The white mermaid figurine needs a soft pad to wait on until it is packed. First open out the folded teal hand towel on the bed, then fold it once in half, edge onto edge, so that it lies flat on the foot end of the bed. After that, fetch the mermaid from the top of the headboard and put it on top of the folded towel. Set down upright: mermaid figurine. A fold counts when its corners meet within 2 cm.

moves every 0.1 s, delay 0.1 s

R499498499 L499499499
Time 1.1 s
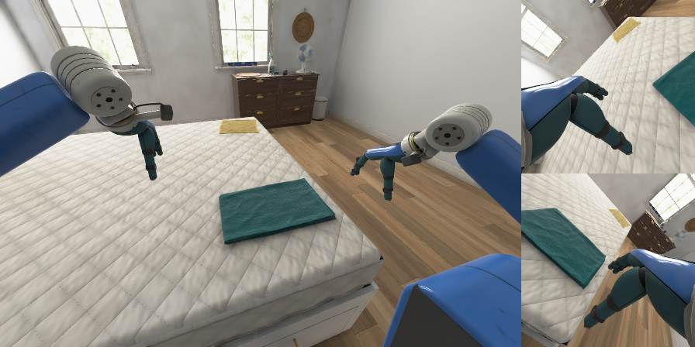C534 R577580355500600500466500594096t515488623i521606624m504606625e628572274 L436561350500600500534500406096t515512623i521394624m504394625e388543272 E480534

E491501
E467502
E434504
E401505
E378507
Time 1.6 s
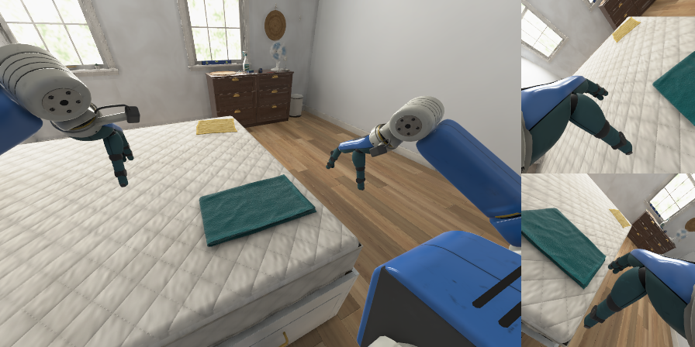C535 R562580363500600500456500590096t515488623i521606624m504606625e622572288 L422560342500600500544500410096t515512623i521394624m504394625e384543259 E474535

E368507
E372507
E392506
E425504
L501498499
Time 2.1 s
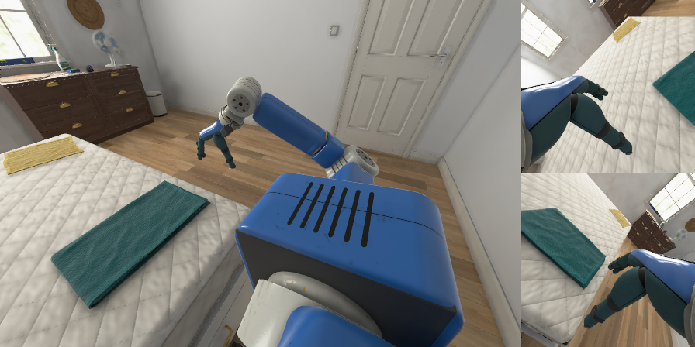C537 R460579370500600500408500540096t515488623i521606624m504606625e554571351 L367560264500600500592500460096t515512623i521394624m504394625e391542176 E434537

hold
hold
hold
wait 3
B500499500
B500495500
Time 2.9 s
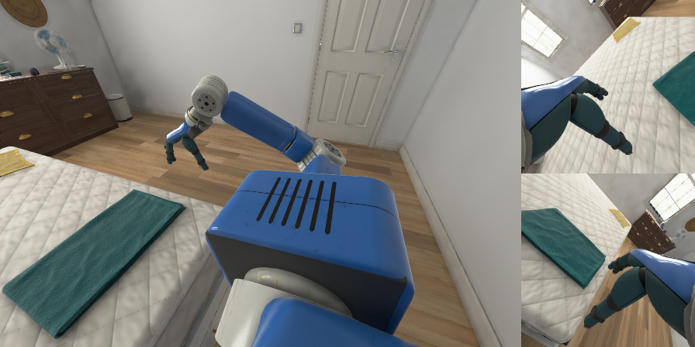C537 R447579365500600500405500531096t515488623i521606624m504606625e542571356 L364559251500600500595500469096t515512623i521394624m504394625e396542166 E428537

B500490500
B499484500
R502500502 B499478500
B499472500
B499468500
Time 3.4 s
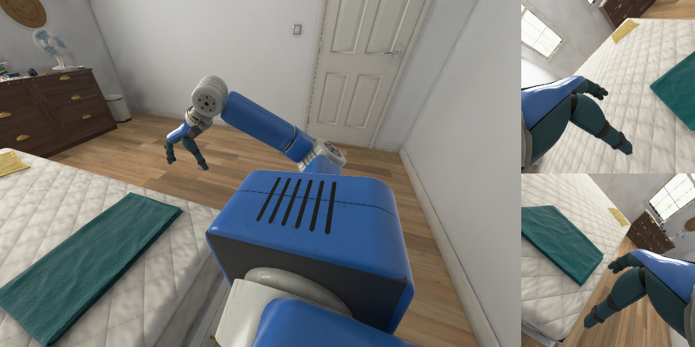C537 R447579366500600500405500531096t515488623i521606624m504606625e543571357 L364559251500600500595500469096t515512623i521394624m504394625e397542167 E428537

B498463500
B498458500
B498454500
B498450499
B497446499
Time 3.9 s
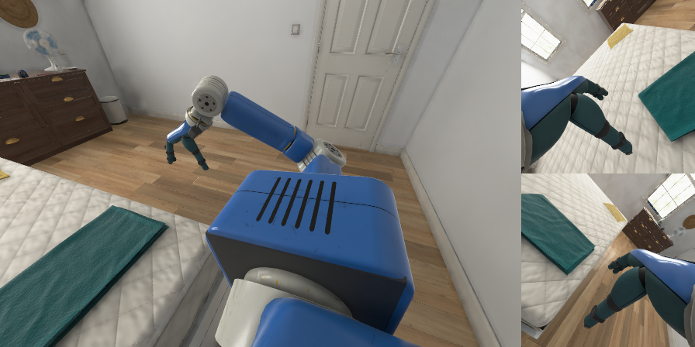C537 R447579366500600500405500531096t515488623i521606624m504606625e542571357 L364559251500600500595500469096t515512623i521394624m504394625e397542167 E428537

B497442500
B498438500
B498434500
B497432500
B497431500
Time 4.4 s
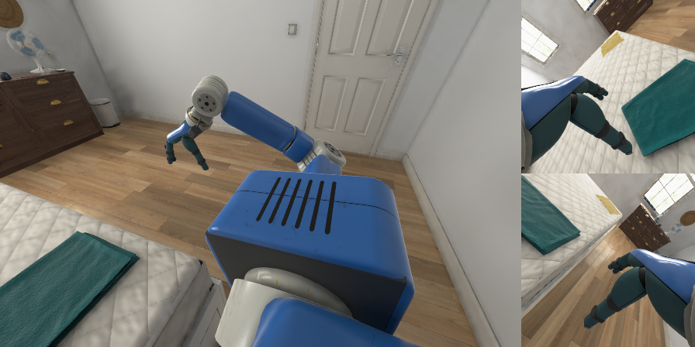C537 R447579366500600500405500531096t515488623i521606624m504606625e542571357 L364559251500600500595500469096t515512623i521394624m504394625e397542167 E428537

B497430499
B497427499
B497426500
B497425500
B496425500
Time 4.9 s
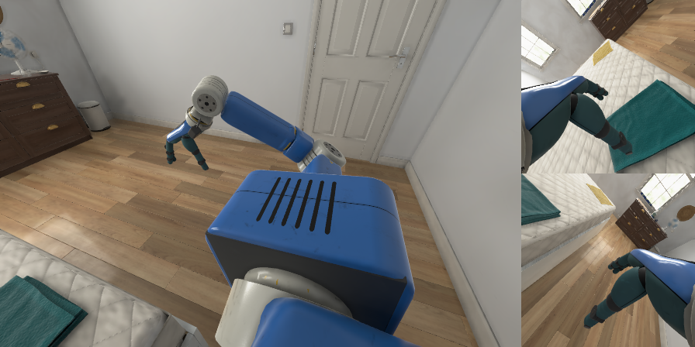C537 R447579366500600500405500531096t515488623i521606624m504606625e542571356 L364559251500600500595500469096t515512623i521394624m504394625e396542166 E428537

B496425499
B497426499
B497426500
B497428500
B497430500
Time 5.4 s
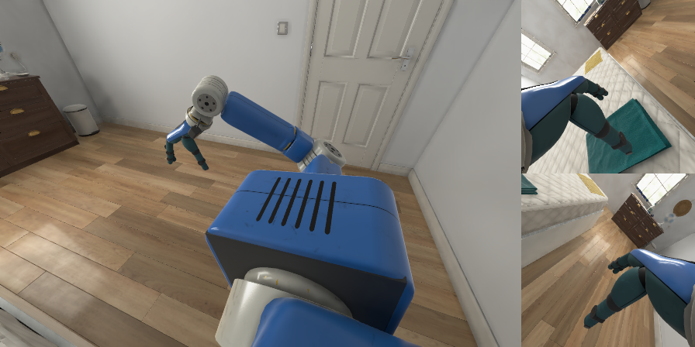C537 R447579366500600500405500531096t515488623i521606624m504606625e542571356 L364559251500600500595500469096t515512623i521394624m504394625e396542166 E428537

B497432500
L500499497 B497434499
B498439499
B498441500
B498445500
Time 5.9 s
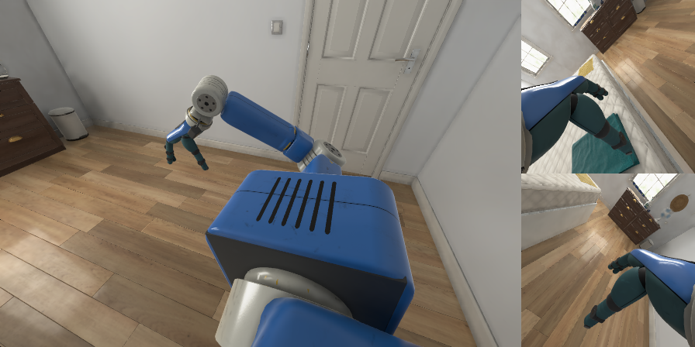C537 R447579365500600500405500531096t515488623i521606624m504606625e542571355 L364559251500600500595500469096t515512623i521394624m504394625e396542165 E428537

B498449500
B498453500
B498457500
B498461499
B498467499
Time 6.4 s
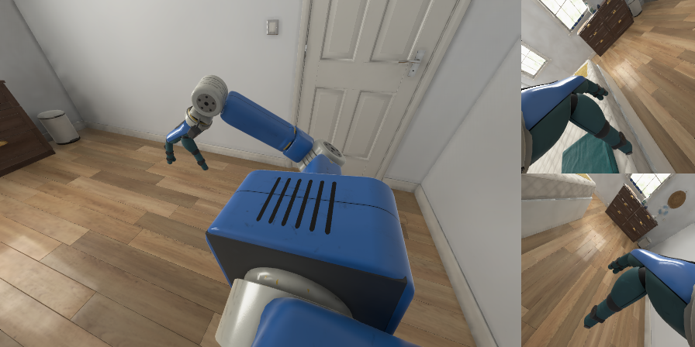C537 R447579365500600500405500531096t515488623i521606624m504606625e542571355 L364559251500600500595500469096t515512623i521394624m504394625e396542165 E428537

B499472500
B499477500
B499483500
B499489500
B500494500
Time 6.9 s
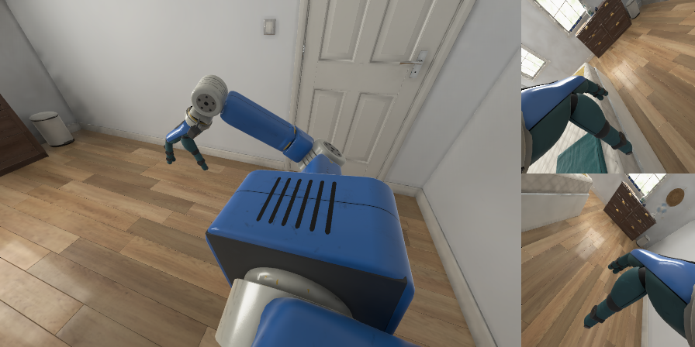C537 R447579365500600500405500531096t515488623i521606624m504606625e542571355 L364559250500600500595500469096t515512623i521394624m504394625e396542164 E428537

B503496501
B510493504
B519486508
B529479513
B538472516
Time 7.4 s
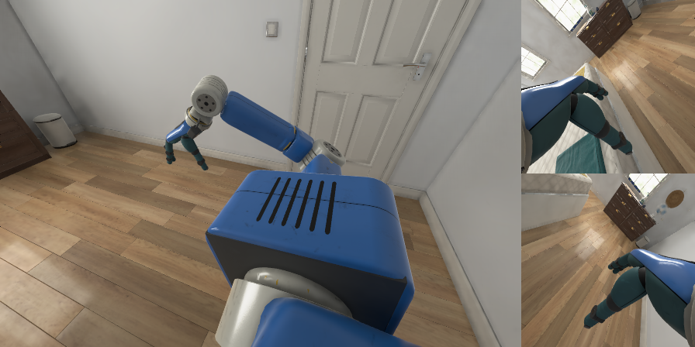C537 R447578366500600500405500531096t515488623i521606624m504606625e541571357 L364559251500600500595500469096t515512623i521394624m504394625e396543167 E428537

B545467519
B549465521
B552463523
B553463523
B551465521
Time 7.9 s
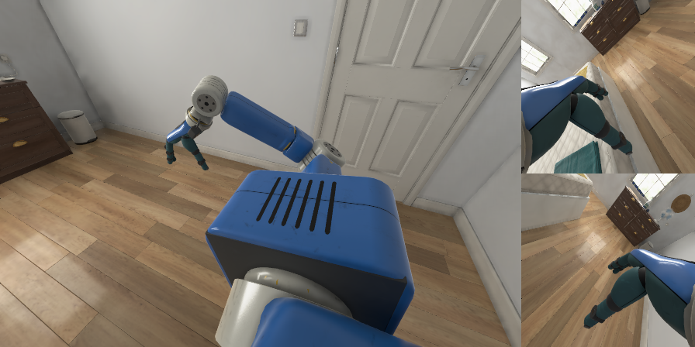C537 R447579366500600500405500531096t515488623i521606624m504606625e539571359 L364559251500600500595500469096t515512623i521394624m504394625e395542168 E428537

B547467520
B540471517
B533476514
B523484510
B512491506
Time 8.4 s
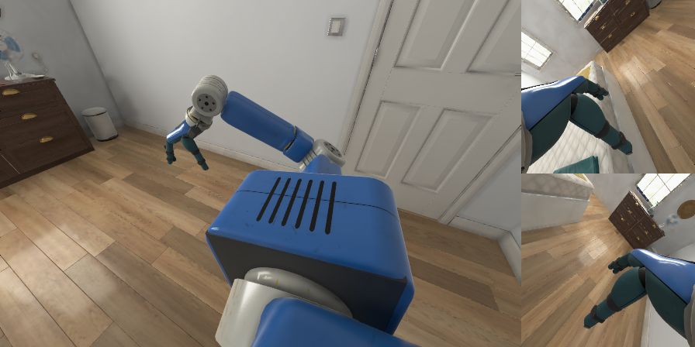C537 R447579365500600499405501531096t515488623i521606624m504606625e542571355 L364559251500600499595500469096t515512623i521394624m504394625e397542164 E428537

B505496504
B503496510
B507492521
B512486532
B517481543
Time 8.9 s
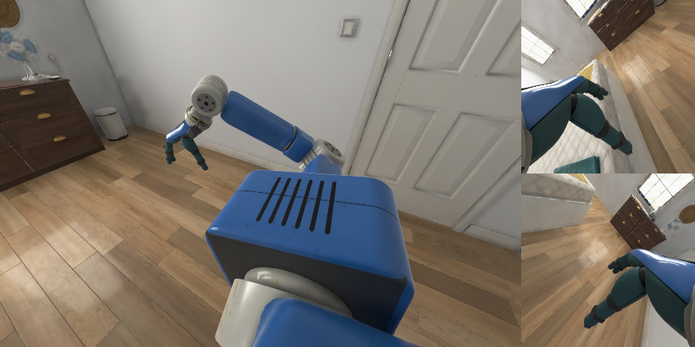C537 R447578365500600500405500531096t515488623i521606624m504606625e541571357 L364559251500600500595500469096t515512623i521394624m504394625e396542166 E428537

B521477553
B525474562
B527472569
B529471574
B531469577
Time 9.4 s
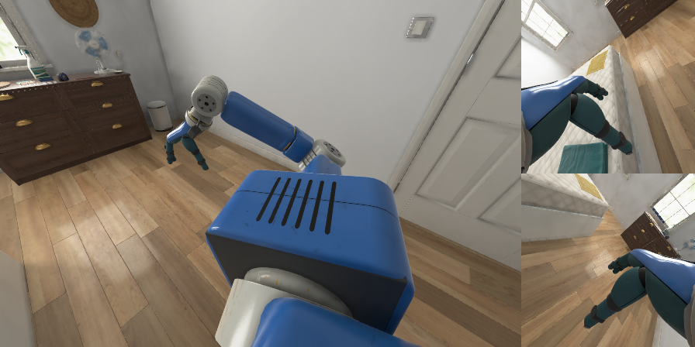C537 R447579366500600500405500531096t515488623i521606624m504606625e537571359 L364559251500600500595500469096t515512623i521394624m504394625e397542165 E428537

B532469578
B532469579
B530470576
B528471572
B526473566
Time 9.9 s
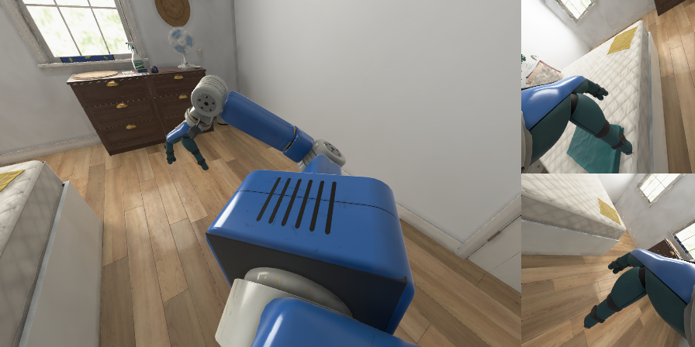C537 R447579365501600500405501531096t515488623i521606624m504606625e542571355 L364559251500600500595500469096t515512623i521394624m504394625e396542165 E428537

B523476559
B519480550
B515484539
B511488528
B506493516
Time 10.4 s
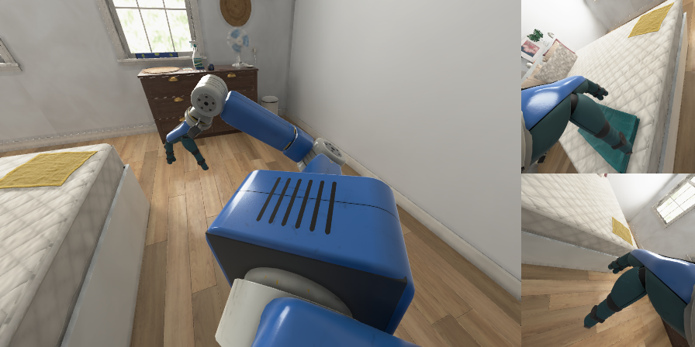C537 R447579365501600499405501531096t515488623i521606624m504606625e540571356 L364559251500600500595500469096t515512623i521394624m504394625e397542164 E428537

B502497508
B505493511
B511483523
B519471537
B525462550
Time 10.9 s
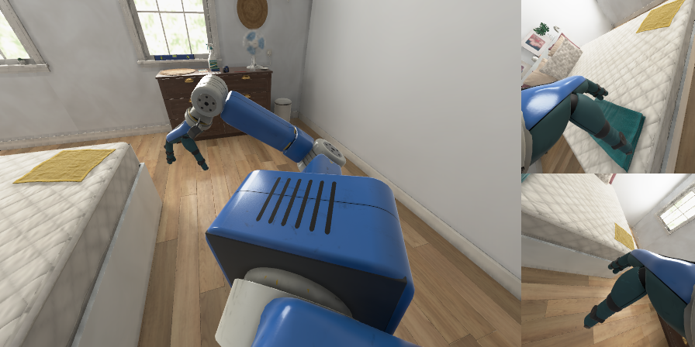C537 R447578366500600501405500531096t515488623i521606624m504606625e541571358 L364559251500600501595500469096t515512623i521394624m504394625e396542167 E428537

B531455561
B534451568
B537448572
B538448574
B538449573
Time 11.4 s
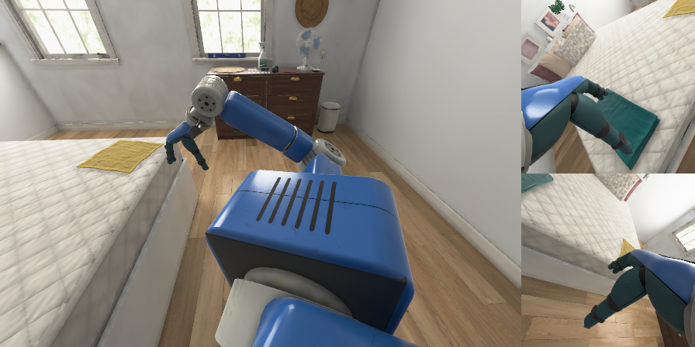C537 R447579366500600500405500531096t515488623i521606624m504606625e542571356 L364559251500600500595500469096t515512623i521394624m504394625e396542166 E428537

B534453567
B530457561
B525464551
B519473538
B512483524
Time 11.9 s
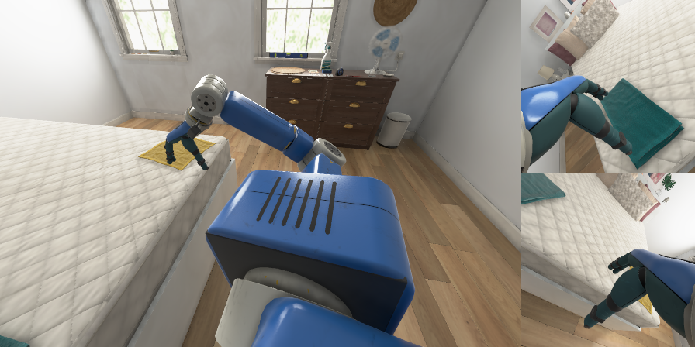C537 R447579365500600499405501531096t515488623i521606624m504606625e542571355 L364559250500600500595500469096t515512623i521394624m504394625e396542164 E428537

B505492511
B508495505
B520490508
B535482514
B543476518
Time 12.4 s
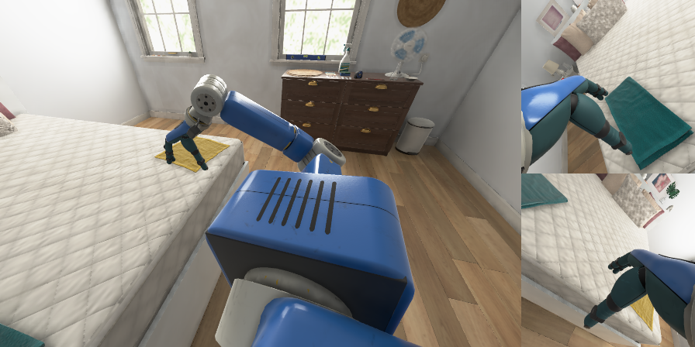C537 R446578365500600501405499531096t515488623i521606624m504606625e540571357 L364558251499600501595501469096t515512623i521394624m504394625e395543167 E428537

B546475520
B541478518
B531484513
B517492507
hold
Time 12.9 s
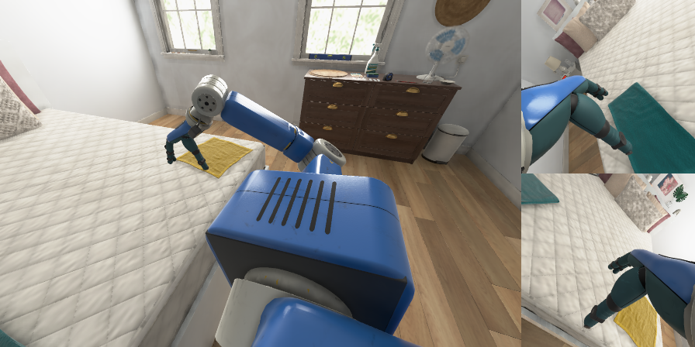C537 R447580365501600499405501531096t515488623i521606624m504606625e543571354 L364559251500600499595500469096t515512623i521394624m504394625e397542164 E428537

hold
hold
hold
hold
hold
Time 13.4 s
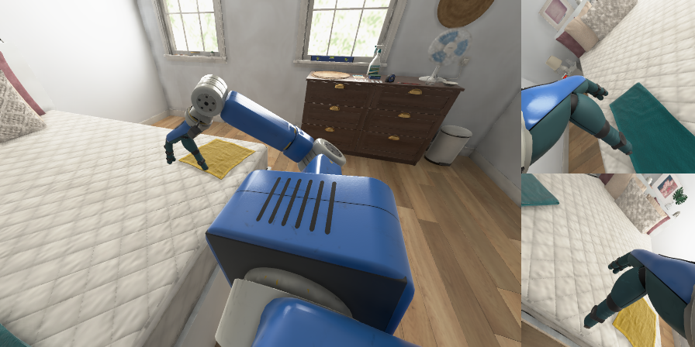C537 R447579365500600500405500531096t515488623i521606624m504606625e542571356 L364559251500600500595500469096t515512623i521394624m504394625e396542166 E428537

hold
hold
hold
hold
E508501
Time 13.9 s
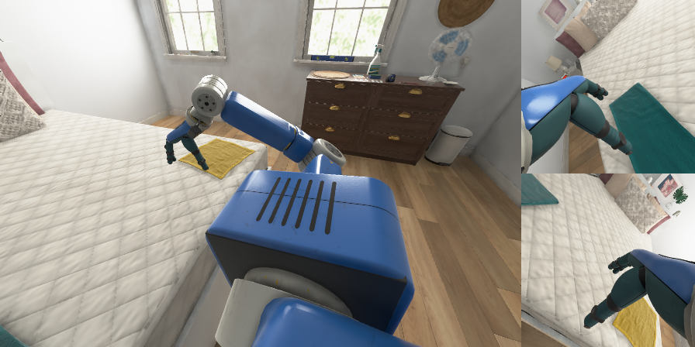C537 R447579365500600500405500531096t515488623i521606624m504606625e542571356 L364559251500600500595500469096t515512623i521394624m504394625e396542166 E428537

E528502
E558503
E590505
E619506
E641507
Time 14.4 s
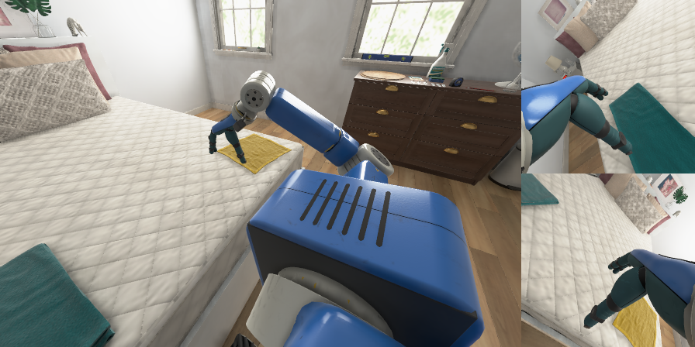C538 R484579375500600500416500555096t515488623i521606624m504606625e574571341 L375559286500600500584500446096t515512623i521394624m504394625e384542195 E443538

E654508
E658508
E650508
E633507
E607505
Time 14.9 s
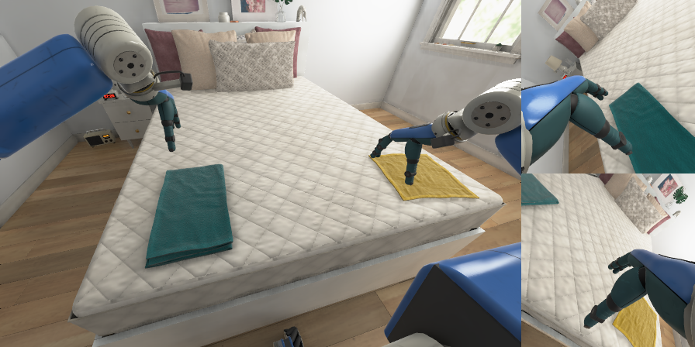C540 R596578342500600500482500598096t515488623i521606624m504606625e634570254 L456558360500600500519500402096t515512623i521394624m504394625e397541290 E490540

E575504
hold
hold
hold
hold
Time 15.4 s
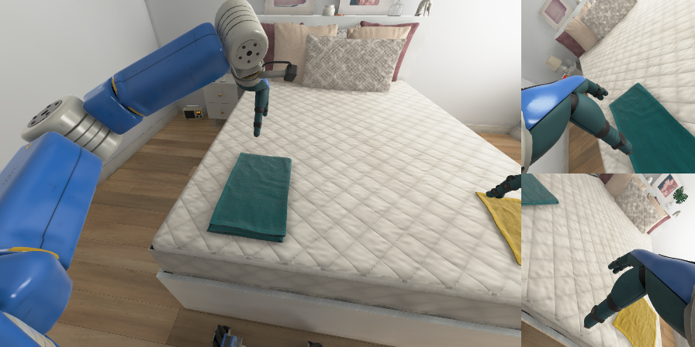C541 R628577306500600500514500599096t515488623i521606624m504606625e635569210 L501558367500600500486500401096t515512623i521394624m504394625e423541321 E508541

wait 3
R499497499 L499497499
R499492499e500494500 L499493499e501494500
R499485499e500486500 L499485499e501487500
R499477499e500480501 L499478499e501481500
R499472499e501476502 L499473499e502477500
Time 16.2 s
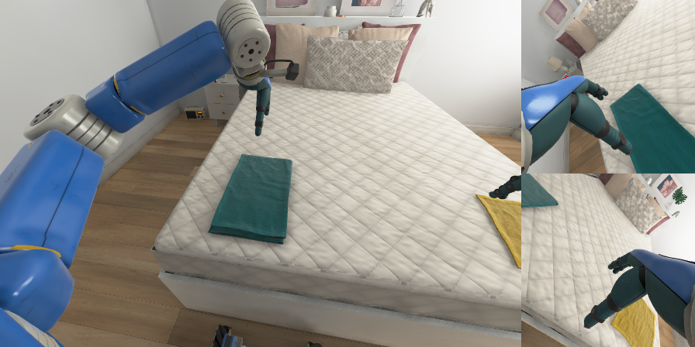C541 R628577305500600500514500599096t515488623i521606624m504606625e635570210 L501557367500600500486500401096t515512623i521394624m504394625e423541321 E509541

R499474499e501477502 L499474499e501478500
R499479499e500480501 L498479499e501481500
R499479500e500480500 L499480499e500481500
R499479500e500480500 L499479499e501481500
R499479499e500480500 L499479499e501481500
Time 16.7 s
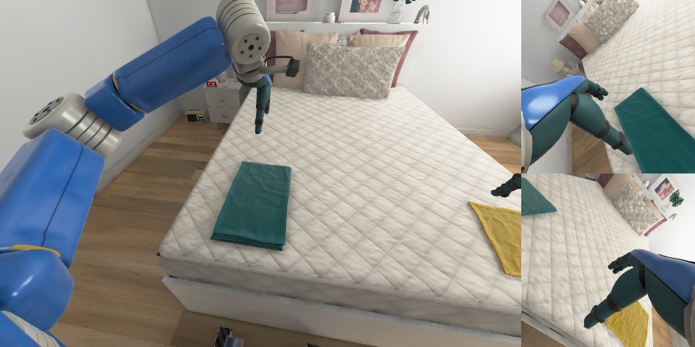C541 R628576305500600500514500599096t515488623i521606624m504606625e635569210 L502556367500600500486500401096t515512623i521394624m504394625e423541321 E509541

R499480499e500481500 L499480499e500482500
R499480499e500481500 L499481499e500482500
R499482499e500483500 L498482499e500482500
R499488499e499486499 L498488499e499486500
hold
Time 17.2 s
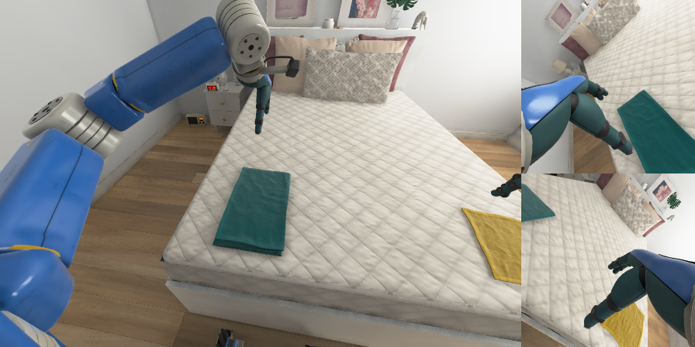C541 R629576305500600500514500599096t515488623i521606624m504606625e635569210 L501556367500600500486500401096t515512623i521394624m504394625e423540321 E509541

hold
hold
hold
hold
hold
L499498499e506509503
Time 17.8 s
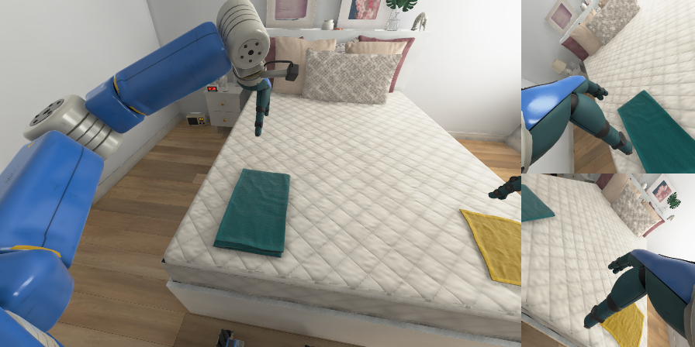C541 R629577305500600500514500599096t515488623i521606624m504606625e635569210 L501558367500600500486500401096t515512623i521394624m504394625e423540321 E509541

Le508515504
R496499500t500507501i500494501m500493500 L497500499t500494501i500506501m500507500e506515503
R487503502t500512501i500488501m500488500 L491502498501498498500t500489501i500512501m500512500e492508498
R476507504i500486501m500488500 L484504496502497495500t500488501i500514501m500512500
R464511507t500513500i500488500m500488500 L476506495502495493500t500491500i500508500m500506500
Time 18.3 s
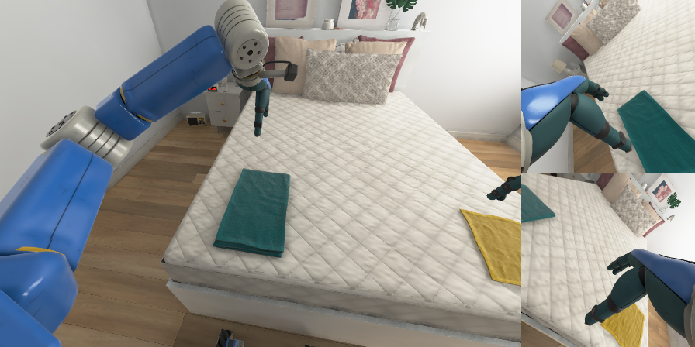C541 R626578306500600500514500599091t515494624i521599626m504600625e635569210 L500558367501600500487500401092t515507624i521401626m504400625e423546321 E509541

R456515510t500511500i500490500m500488500 L470509495503494492500t500488501i500506501m500503500
R452518512t500512501i500494500m500496500 L467510495503493491500t500496500i500503500m500505500
R450519512t500505500i500496500m500496500 L466511494503492490500t500487500i500508500
R449519512501499500500t500511500i500494500m500497500 L467511493503492490500t501477498i500516499m500509499
R450519512t501521497i500486499m500492499 L467511493503493491500t500496500i500502500m500502500
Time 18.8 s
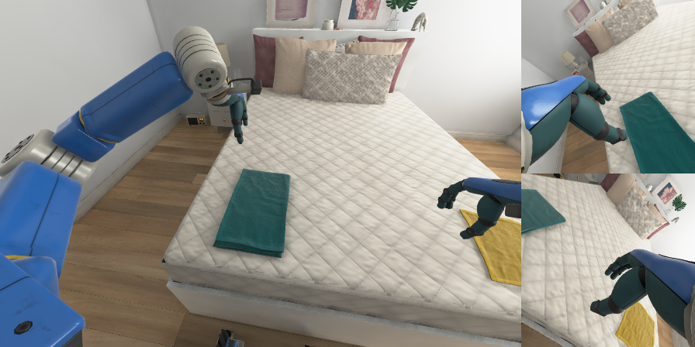C541 R604588311500600499515501599061t515510625i521585626m504587625e637564216 L486564365516599507499507400067t515493625i521412626m504409625e406554313 E509541

R450519512t500504500i500497500m500498500e501499541 L467511494503493491500t500509500i500494500m500499500
R450519512500500501500t500492500i500505500e497519549 L467512494503493490500t499516500e468517469
R450519512e490534554 L468512494503493490500
R450519512i500505500e484537555 L468511494503493491500
R449520512500499500500 L467511493503492491500
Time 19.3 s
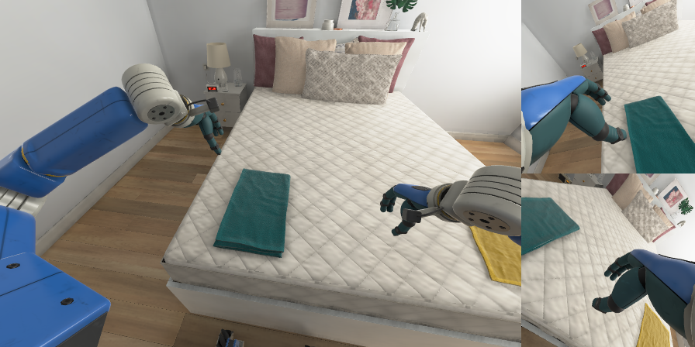C541 R578599318500600500514500599055t515513624i521583626m504584625e636568239 L470570362532594516514512402068t515494624i521412626m504411625e388562297 E509541

R450520511 L467512493504492490500
R450519511 L467512494504493490500
R449519512 L468512493503493490500
R450519512 L468512493503493491500
R450520512500499500500 L468512493503492491500
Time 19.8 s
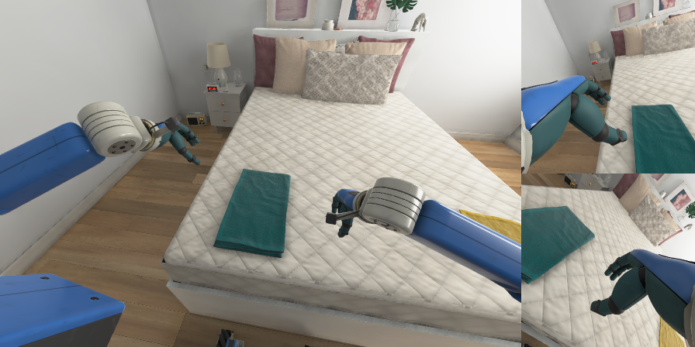C541 R551610325500600499513501599059t515510624i521584625m504584625e621585266 L453577360545585527529514405070t515495624i521411626m504410625e374563275 E509541

R451520512 L468513493503492490500
R451520512 L469513493503493490500
R451520511 L468513493503493491500
R451520511501499501500e459510522 L469512493503492491500
R451519512e459508520 L469513493503492490500
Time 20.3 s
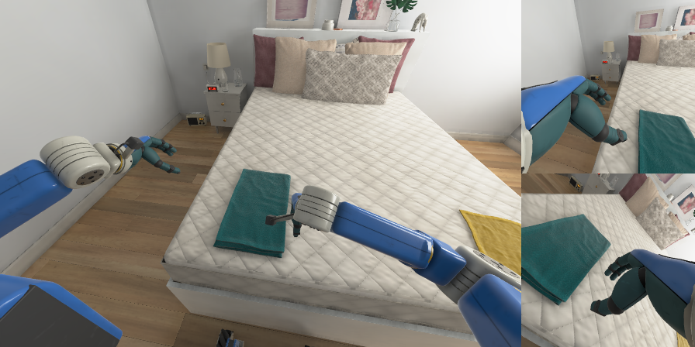C541 R525621331501600499513501599059t515510624i521584625m504584625e598596283 L437583357555574538544513411070t515495624i521411626m504410625e370572253 E509541

R452519512e457507517 L469512493504492490500
R451520512e455507514 L469512493504492491500
R451519512e455505512 L470512493503493491500
R452519511e454503510 L470513493503493491500
R452519512 L470512494503493491500
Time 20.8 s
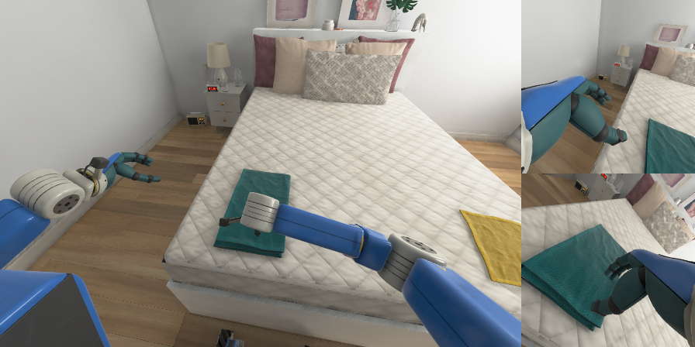C541 R498633338501600499512501599059t515510624i521584625m504584625e575599292 L420590354561561551558509419070t515495624i521411626m504410625e373586235 E509541

R451519512 L470512494504492490500
R453518511501499500500 L471511493504492491500
R459516509e459492503 L475510494503494492500
R466513508e467483507 L480508495502495493500
R475510507e475481508 L485505496502496495500
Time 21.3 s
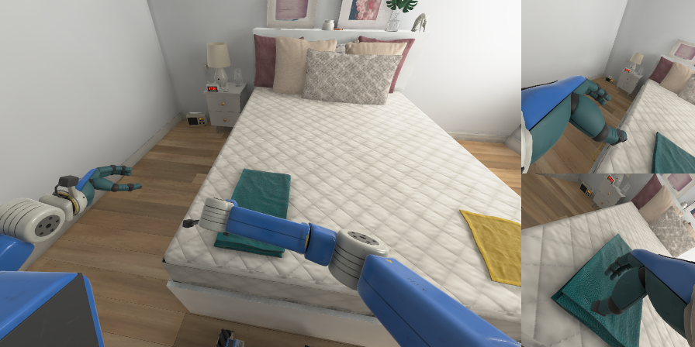C541 R473643344501600500511500599059t515510624i521584625m504584625e550598294 L404597352563547562569503428070t515495624i521411626m504410625e379594223 E509541

R483506505e482485505 L490503497501497497500
R492502502500500501500e491491503 L495501498
Re497497501
hold
hold
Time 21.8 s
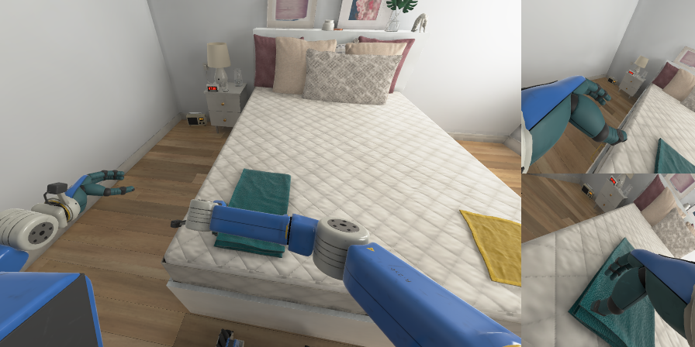C541 R464647347501600500511500599059t515510624i521584625m504584625e542591297 L399599351562543566573500431070t515495624i521411626m504410625e381595220 E509541

hold
hold
R501497499 L502497499
L502496498
R501497499
hold
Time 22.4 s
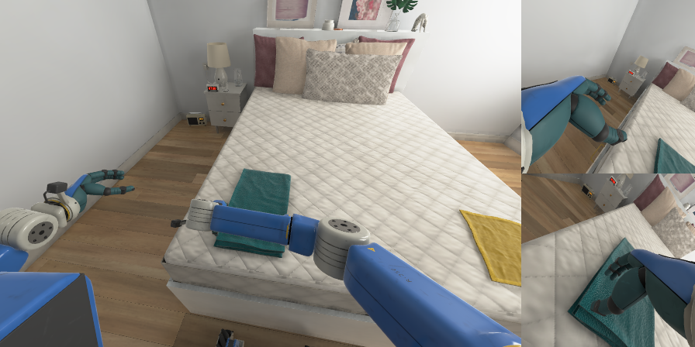C541 R464647347500600500511500599059t515510624i521584625m504584625e542591297 L399598351562543566573500431070t515495624i521411626m504410625e380595220 E509541

hold
hold
R502509499e499499500
R502519499e498497501
R502521499e498495502
R502516499e497494502
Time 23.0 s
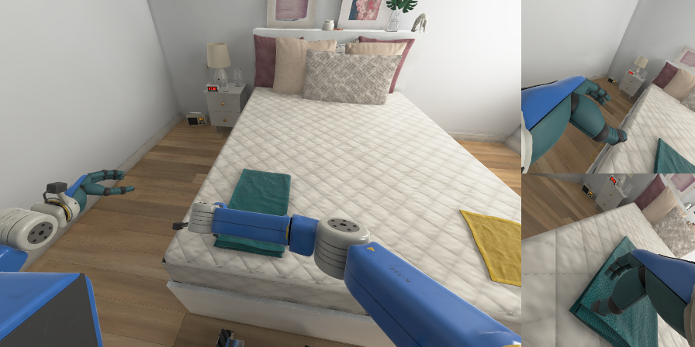C541 R465649347500600500511500599059t515510624i521584625m504584625e542591297 L399598351562543566572500431070t515495624i521411626m504410625e380595220 E509541

R502509499e498496501
hold
hold
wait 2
R501499499
R501501499e497496502
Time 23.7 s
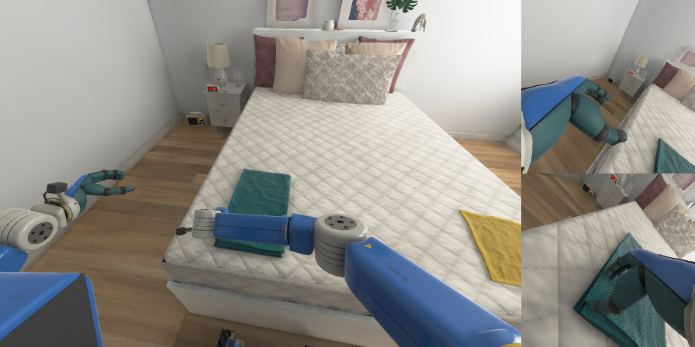C541 R465656347500600500511500599059t515510624i521584625m504584625e542590298 L399598351562543566573500431070t515495624i521411626m504410625e381595220 E509541

R501502499e497494503
R500501500e497494502
R500502499e497496501
R500502499
R501502499
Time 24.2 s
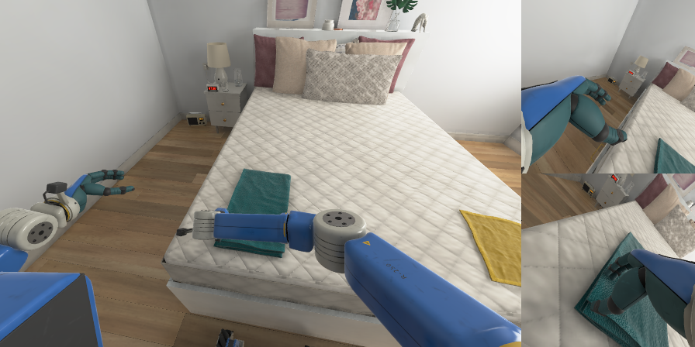C541 R465657347500600500511500599059t515510624i521584625m504584625e541587299 L399598351562543566572500431070t515495624i521411626m504410625e380595220 E509541

R501502499
R501502499
R501502499
R501502499
R501498499t500499500
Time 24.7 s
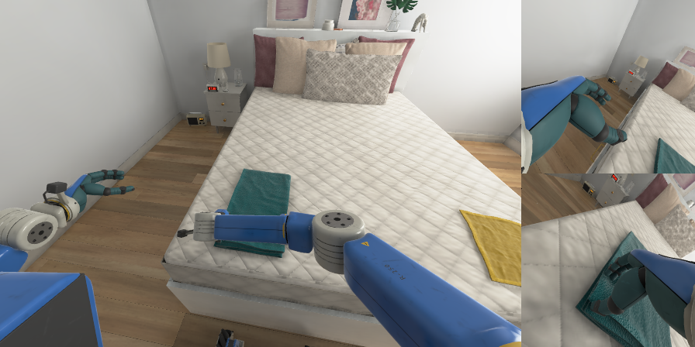C541 R465659347500600500511500599059t515510624i521584625m504584625e541588298 L399598351562543566572500431070t515495624i521411626m504410625e380595220 E509541

Rm500501500
hold
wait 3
R501498499t500505500i500495500m500495500
R501497499
Rt500505500
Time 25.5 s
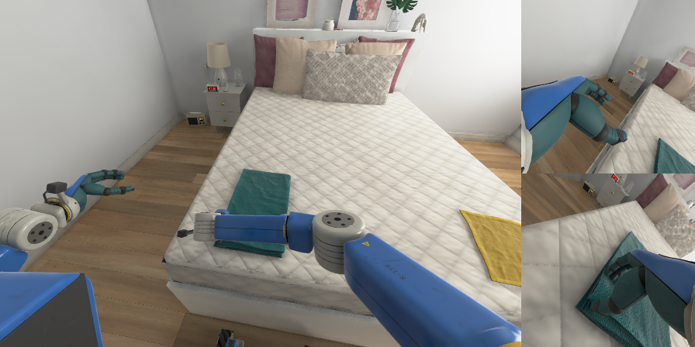C541 R465659347500600500511500599057t515511624i521583626m504583625e541588298 L399598351562543566572500431070t515495624i521411626m504410625e381595220 E509541

Rt500504500i500495500m500495500
Rt500504500i500495500m500495500
Rt500504500i500495500m500495500
Rt500504500i500495500m500495500
Rt500504500i500494500m500495500
